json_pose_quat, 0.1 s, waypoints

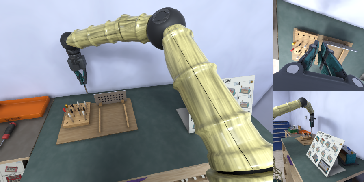R 801 255 230, 0 -1 -100, 8 -100 1, 9. Base. Head -5 41. Camera 134 -8 693, 75 -7 -65, -9 -100 0
{"arm": {"position": [0.801, 0.255, 0.230], "rotation": [0.006, 0.999, 0.039, 0.001], "gripper": 0.009}, "base": [0.000, 0.000, 0.000], "head": [-0.091, 0.712]}

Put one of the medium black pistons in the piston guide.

{"arm": {"position": [0.808, 0.201, 0.230], "rotation": [0.006, 0.998, 0.056, 0.001], "gripper": 0.008}, "head": [-0.103, 0.711]}
